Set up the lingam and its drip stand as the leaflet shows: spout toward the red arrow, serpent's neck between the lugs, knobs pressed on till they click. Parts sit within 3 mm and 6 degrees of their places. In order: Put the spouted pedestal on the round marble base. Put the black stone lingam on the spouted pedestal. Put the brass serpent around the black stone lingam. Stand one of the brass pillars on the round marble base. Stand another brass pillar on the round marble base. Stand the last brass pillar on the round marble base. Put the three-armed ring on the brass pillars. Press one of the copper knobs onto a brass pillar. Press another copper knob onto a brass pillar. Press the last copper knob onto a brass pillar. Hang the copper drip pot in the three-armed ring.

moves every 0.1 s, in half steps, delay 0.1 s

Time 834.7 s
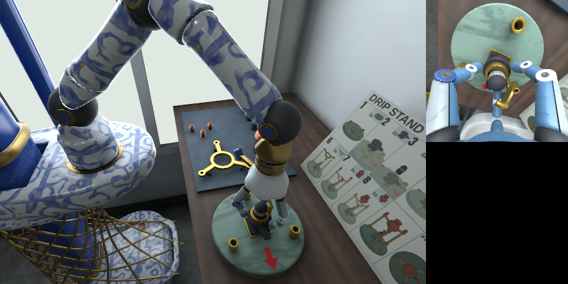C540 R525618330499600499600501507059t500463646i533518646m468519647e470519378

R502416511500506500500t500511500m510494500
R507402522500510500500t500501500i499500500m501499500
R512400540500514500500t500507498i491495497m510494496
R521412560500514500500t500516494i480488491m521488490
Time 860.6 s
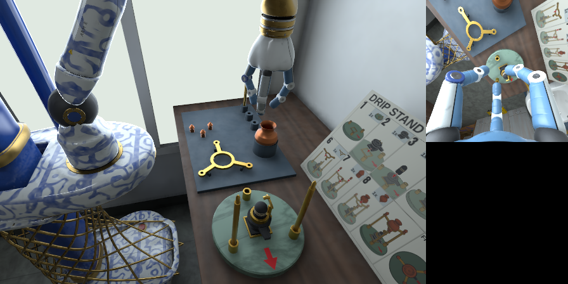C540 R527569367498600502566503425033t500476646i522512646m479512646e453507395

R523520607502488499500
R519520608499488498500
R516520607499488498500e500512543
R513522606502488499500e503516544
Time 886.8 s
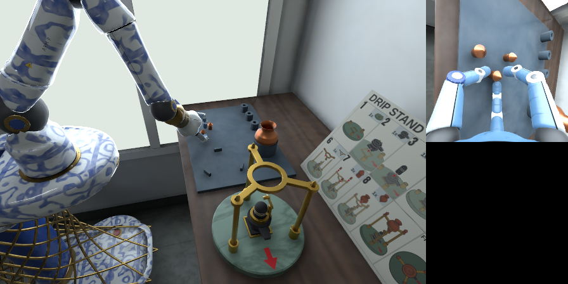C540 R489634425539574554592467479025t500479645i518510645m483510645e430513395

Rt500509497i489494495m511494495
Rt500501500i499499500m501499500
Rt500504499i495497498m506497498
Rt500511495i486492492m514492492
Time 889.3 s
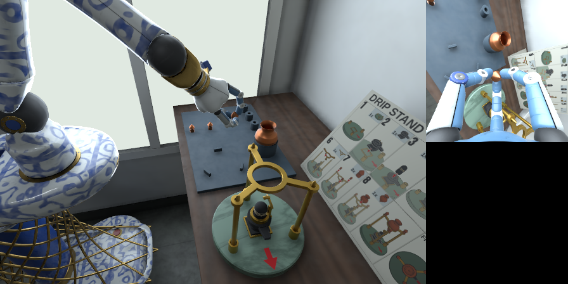C540 R514587379558576530573468439014t500484644i512507644m488507644e410500379

R552468408499522498500
R553468407500522500500
R553468407500522500500
R553470407499522498500
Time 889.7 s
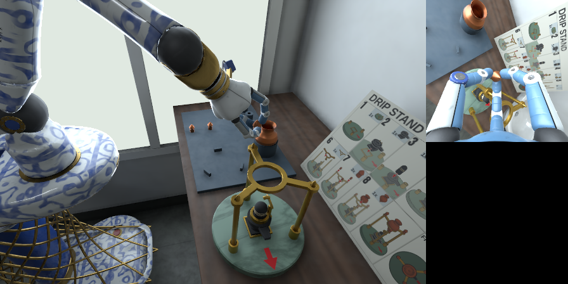C540 R526579356562576520561469427014t500484644i512508644m488507644e421505378

R553470407499520498500
R555472406499520498500
R553478407499520498500
R549490415499518498500
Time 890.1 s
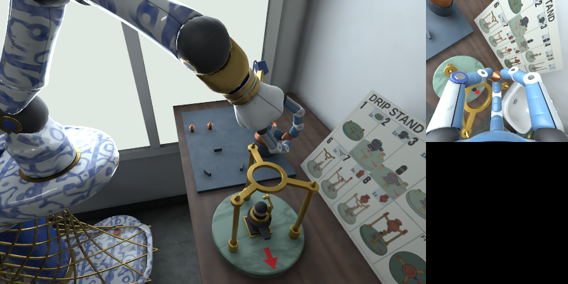C540 R537573336564576510550469419014t500484644i512508644m488507644e432512373

R542502426499514498500
R528516452499510498500
R515522476
R506518491
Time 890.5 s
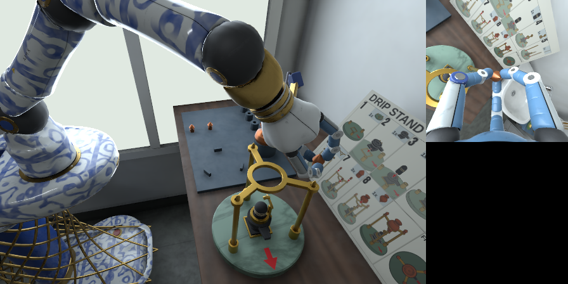C540 R544574323564577504543469415014t500484644i512508644m488507644e439519368

R501512497
R499510498
R498506501
R500504500
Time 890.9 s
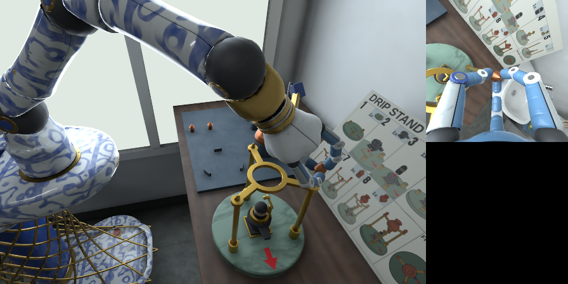C540 R545577322565576504542468415014t500484644i512508644m488507644e440520368

R500502500
R500502500
hold
hold
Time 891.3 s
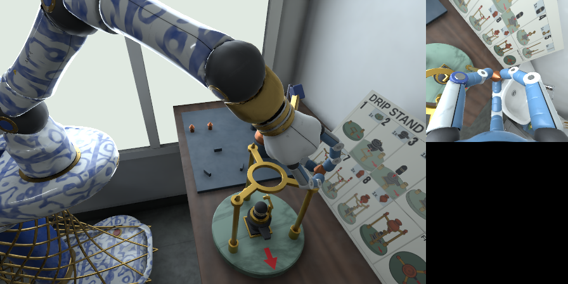C540 R545578322565576503542468415014t500484644i512508644m488507644e440520368

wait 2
R498504501
R497508502
R497508502499500498500
R498506501
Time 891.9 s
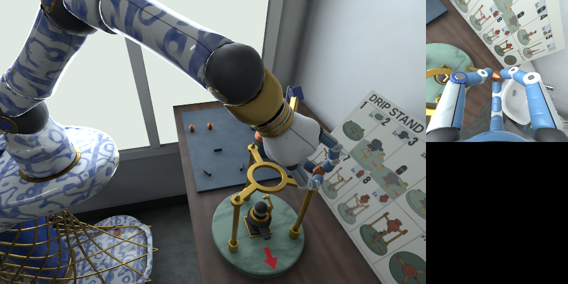C540 R545579322565576503542468415014t500484644i512508644m488507644e440520368

R500512500
R500518500
R500522500
R500524500
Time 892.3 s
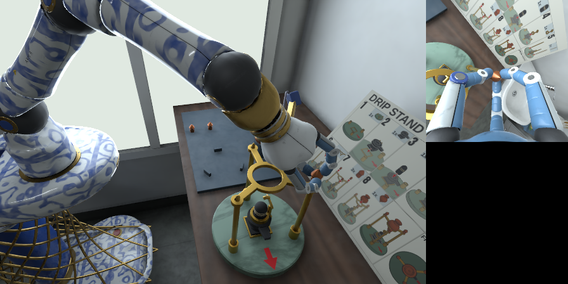C540 R545582322565576503542467415014t500484644i512508644m488507644e440520368

R500522500
R500524500
hold
R502520499i481488488m516490490
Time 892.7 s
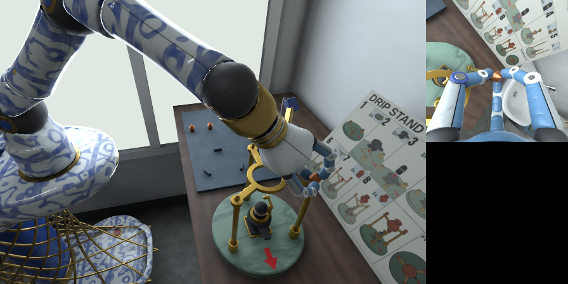C540 R545585322566575503542467415014t500485643i514509644m490507643e440520368

hold
hold
hold
R504508502
R504500502t500509496i484490492m512491493
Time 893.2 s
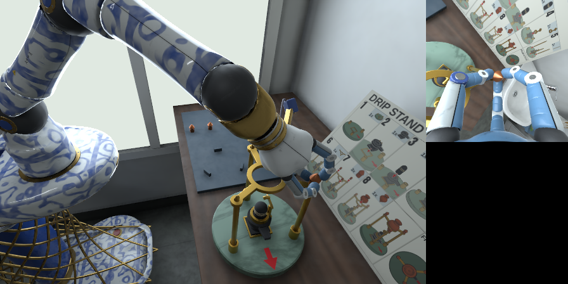C540 R544585322566575503541467415014t500486643i514509644m490508643e440520367

R503500501t500503499i495497498m505497498
R500500500t500500499i501500500m500501500
Rt500499499i501501499m500501499
Rt500499499i501501499m499501499
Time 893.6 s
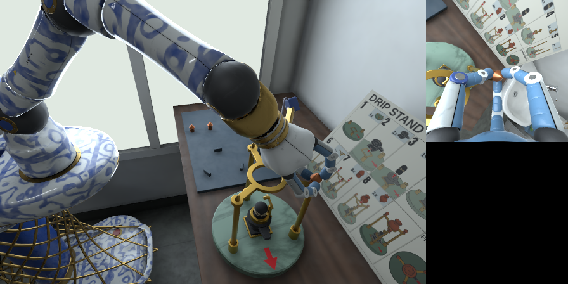C540 R545584322565576503542467415017t500484644i516510645m488508644e440520368

Rt500499500i501501500
R497498499t500498500i502501500m498501500e503502508
R490484499t500493502i506503502m492504502e496494508
R481470503t500492503i506503502m491504503
R457464519500494500500t500493503m492504503
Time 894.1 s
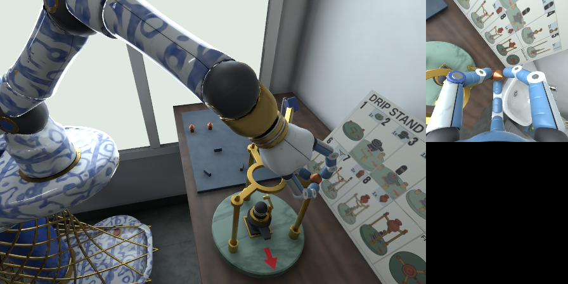C540 R544583322565576503542467415023t500480644i518512645m486510643e440520369

R437468539500486500500i503501501m495502502
R425484557500482500500t500497501m497501501
R420498571501478502500t500498500m498500500
R420510578501476502500i501500500
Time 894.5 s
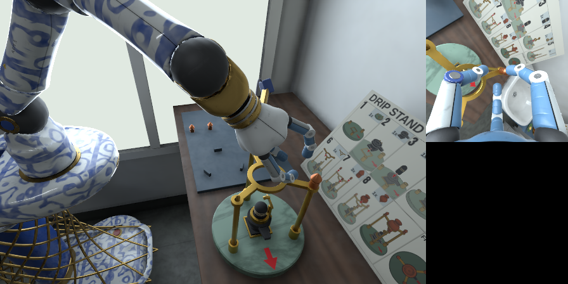C540 R532578330565575508548467419037t500473647i523514646m478514646e429510372

R422516581501476502500m499500500
R424522580499476503500
R426524580499476503500
R429526584501474502500
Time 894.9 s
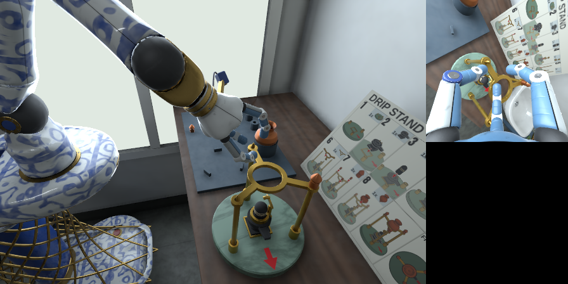C540 R516581347563575519561467428039t500472646i524514646m477513646e413501374

R430528585501474502500
R432532586501472502500
R435532587501472502500
R437534590501472502500
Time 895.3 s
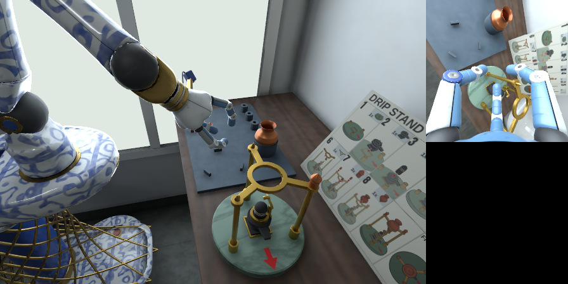C540 R502587365559575530573466440039t500472646i524514646m476514646e402497374

R440536590501474502500
R443538588501474502500
R446540592501474502500
R450544591501474502500
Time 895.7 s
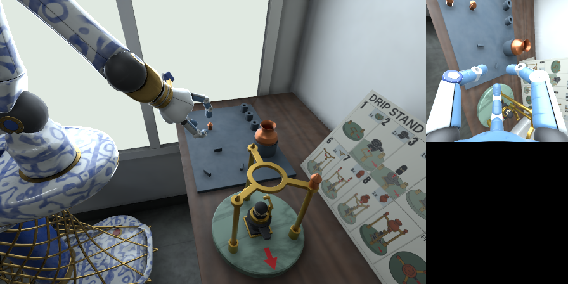C540 R488595386551575542584467457039t500472646i524514646m476514646e395496376

R453546592501474502500
R456550589501476502500
R459554590501476502500
R468560589500476500500
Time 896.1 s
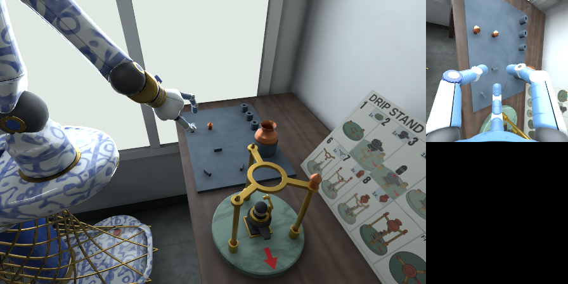C540 R479604404544575549590467470039t500472646i524514646m476513646e398496378

R477566585500478500500e562520543
R488566573500482500500
R498562559503484501500
R505548540503490501500
